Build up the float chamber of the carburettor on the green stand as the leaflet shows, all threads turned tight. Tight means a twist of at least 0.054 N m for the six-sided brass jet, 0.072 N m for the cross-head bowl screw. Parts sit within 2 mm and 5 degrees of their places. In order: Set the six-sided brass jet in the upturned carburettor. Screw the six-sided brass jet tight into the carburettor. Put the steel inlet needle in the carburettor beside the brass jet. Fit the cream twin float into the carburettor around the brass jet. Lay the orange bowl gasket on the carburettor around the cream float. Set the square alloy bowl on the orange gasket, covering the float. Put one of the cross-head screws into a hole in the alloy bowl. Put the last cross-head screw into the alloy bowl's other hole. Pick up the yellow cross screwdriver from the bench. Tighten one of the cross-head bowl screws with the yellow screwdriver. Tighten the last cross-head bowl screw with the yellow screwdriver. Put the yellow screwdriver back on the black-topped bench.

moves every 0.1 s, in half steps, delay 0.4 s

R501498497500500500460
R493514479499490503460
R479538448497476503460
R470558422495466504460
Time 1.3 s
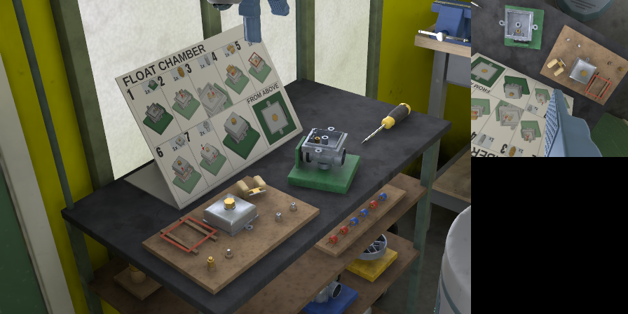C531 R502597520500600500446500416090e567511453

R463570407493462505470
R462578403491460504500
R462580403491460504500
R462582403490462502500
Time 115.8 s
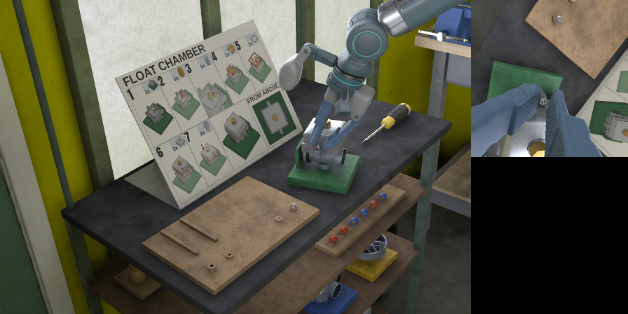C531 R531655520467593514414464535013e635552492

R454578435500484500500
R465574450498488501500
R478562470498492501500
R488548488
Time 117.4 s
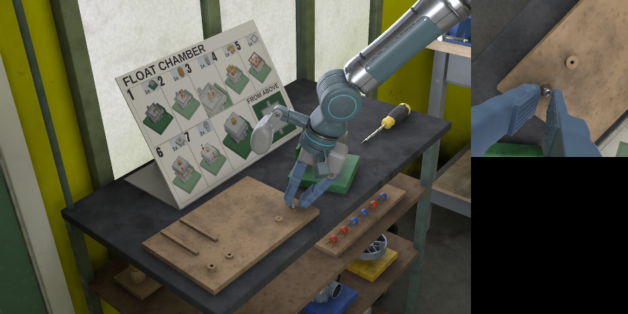C531 R516678501465593508409465521013e613559490

R500504500
R500506500
hold
hold
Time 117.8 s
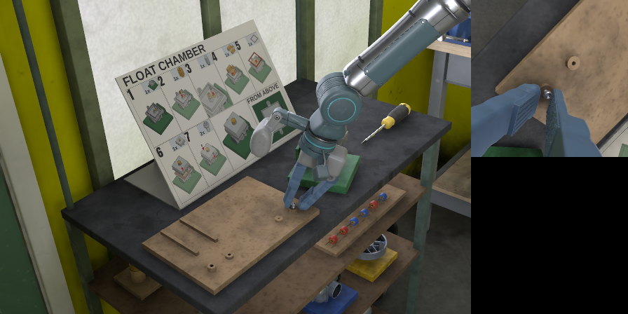C531 R516678501465593508409464521013e612559490

R503498501500500500496
hold
R503498501500500500495
hold
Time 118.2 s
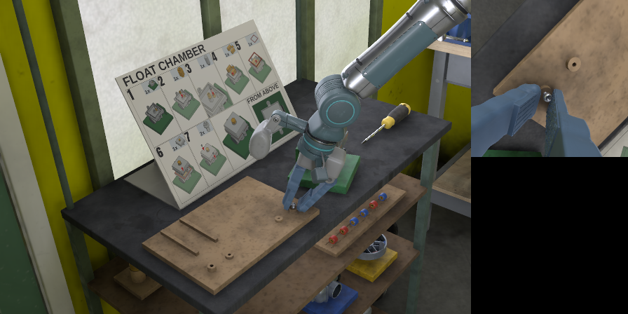C531 R515679501465593508409464521013e612560490

hold
R503498501
R502496499
R502494499
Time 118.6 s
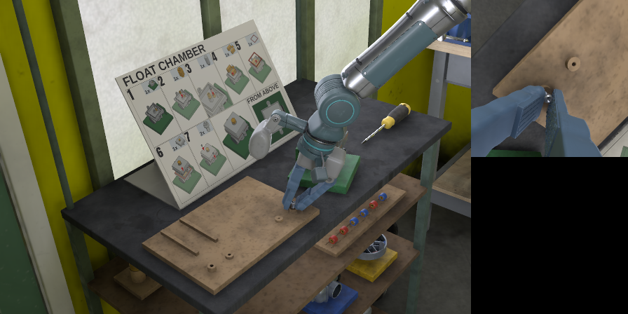C531 R515679501466594508409465521008e612560490

R502492499
hold
R503496501
hold
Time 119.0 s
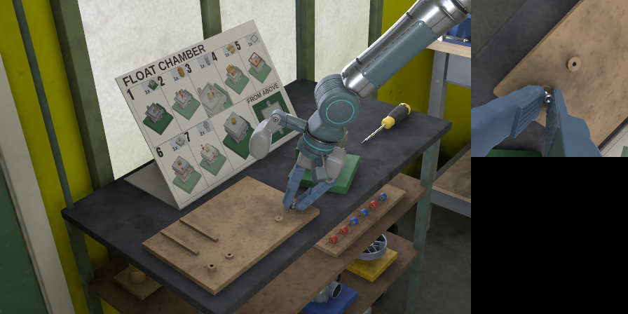C531 R515679501466594508409465521008e612559490

hold
R503498501
R503500501
hold
R503500501501500502504
hold
R502498499500500500500
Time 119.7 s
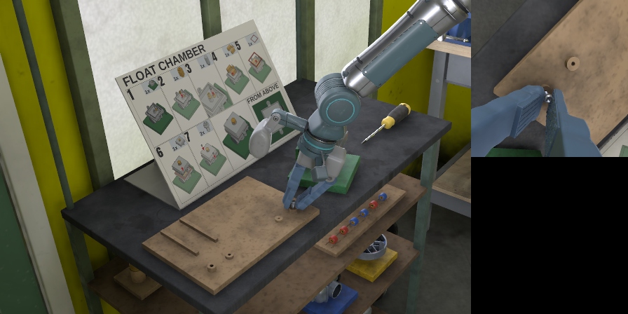C531 R515679501465594508409465521008e612559490

R502498499
hold
R503496501
R503492501
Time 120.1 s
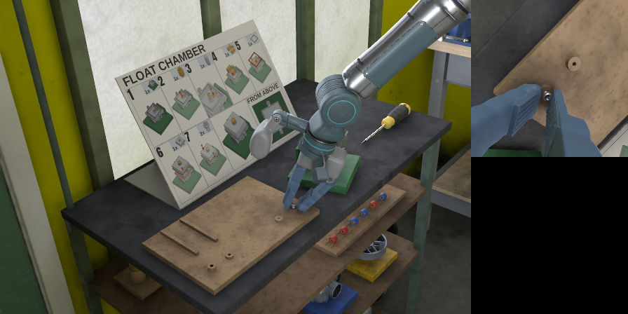C531 R515679501465593508409464521013e612559490

R503488501
R505486502
R507488501
hold
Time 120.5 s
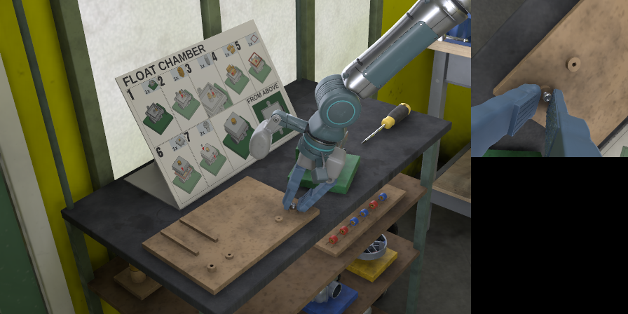C531 R515679501465593508409464521013e612559490

R502496499
hold
hold
hold
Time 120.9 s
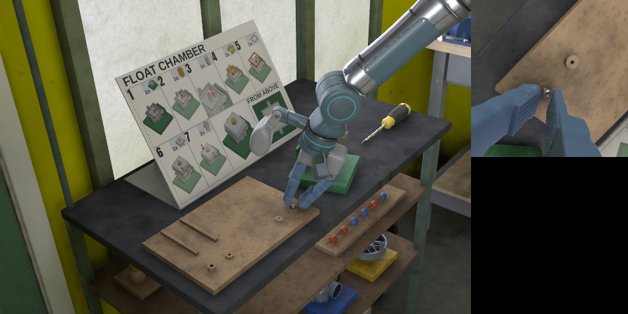C531 R516677501465593508409464521013e614559490

R501502502
R500504500
R500504500
R502502499
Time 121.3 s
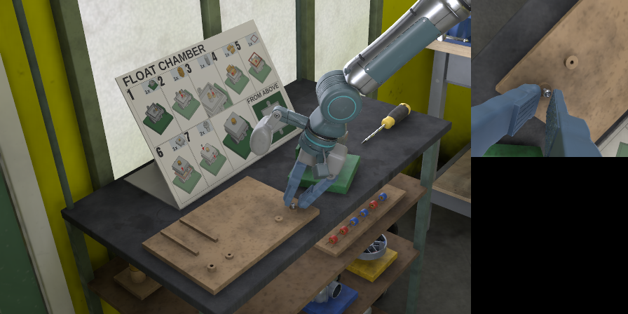C531 R516677501465593508409464521013e613559490

hold
R503500501
hold
hold
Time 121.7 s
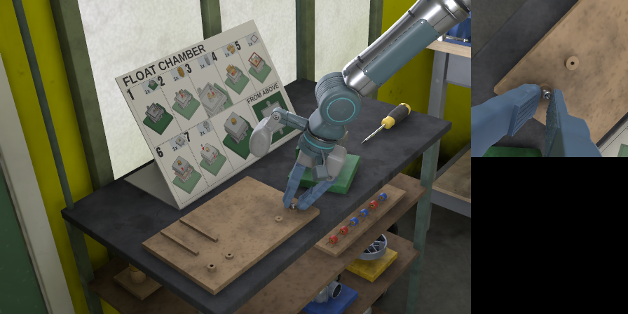C531 R515678501465593508409464521013e612559490

hold
hold
R504496500500500500496
hold
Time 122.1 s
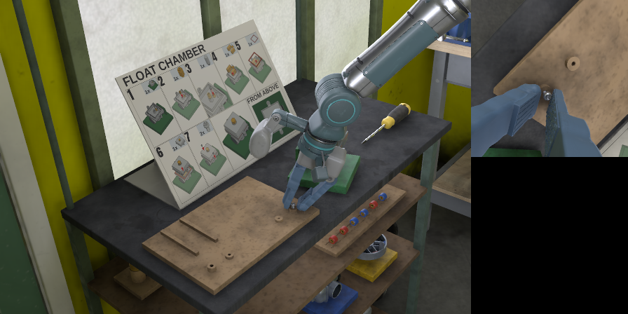C531 R515679501465593508409464521013e612559490

hold
R502498499
hold
R502496499
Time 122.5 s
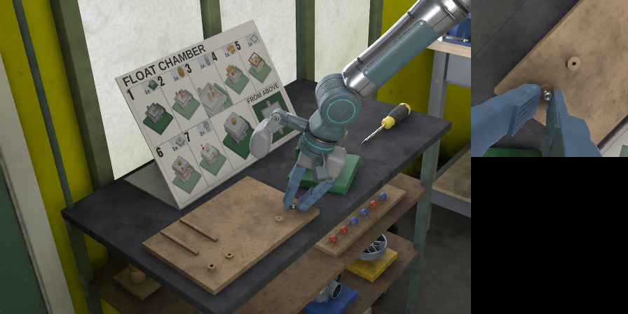C531 R516679501465593508409464521008e612559490

R503494501
R503492501
hold
hold
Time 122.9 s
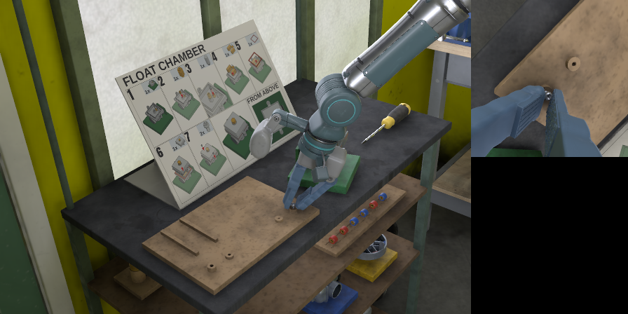C531 R515679500465593508409464521008e612559490

R502496499
hold
R503496501
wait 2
R503494501
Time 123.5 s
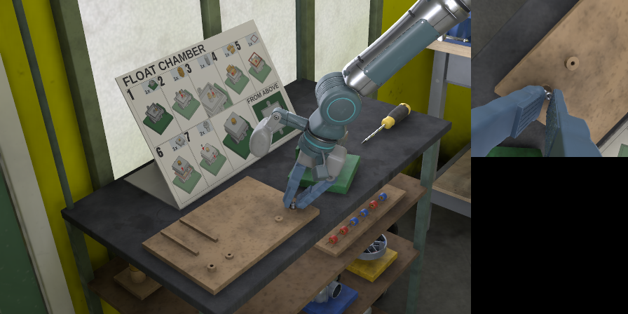C531 R516678501465593508409464521008e613559490

R502488499
R502484499
R501478502
R497462512499500498500
R491442528498500496500
R485420550499500494500
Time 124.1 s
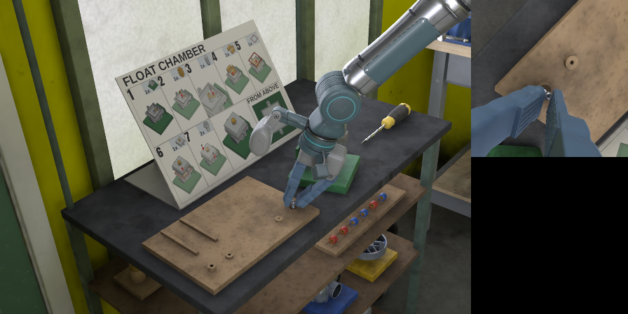C531 R515677500465593508409464521008e614559490

R487408569499500492500
R500408583497498493500
R518416595495498493500
R542434600496500495500
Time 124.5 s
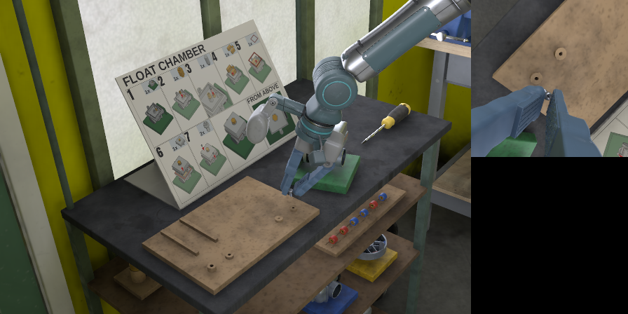C531 R514668504467594508408466521008e616557492

R563454599497504497500
R582480593501508502500
R594504583502512505500
R588524566505514507500
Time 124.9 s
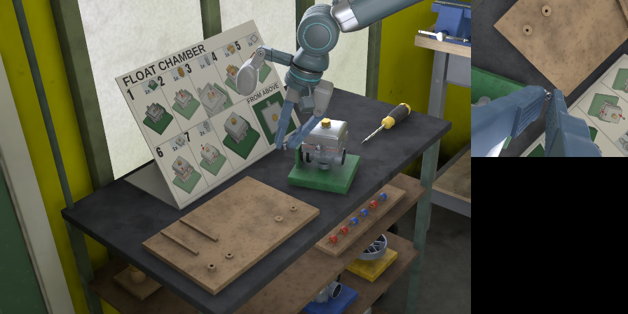C531 R515649523472596504406472521008e621556498

R574536548506518508500
R548542529508516508500
R526538515508512508500
R511524504506508504500
